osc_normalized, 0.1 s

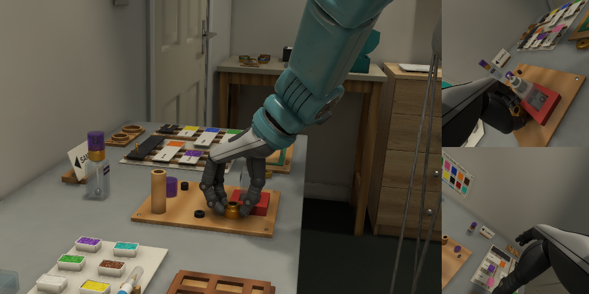R 470 -21 360, 0 0 -100, 100 0 0, 96, tips 15 -12 123, 21 106 124, 4 106 125. L 407 168 25, 0 1 -100, -99 14 0, 20, tips 16 -30 124, 24 -66 125, 6 -64 125. Camera 223 833 332, 29 -91 -29, -95 -31 4

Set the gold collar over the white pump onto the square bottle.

[0.000, 0.000, 0.000, 0.000, 0.000, 0.000, -1.00, 0.000, 0.000, 0.000, 0.000, 0.000, 0.000, 0.000, 0.000, 0.000, 0.000, 0.002, 0.061, -0.001, 0.005, 0.009, 0.92, 0.000, 0.000, 0.000, -0.006, 0.009, 0.000, 0.001, 0.009, 0.000]
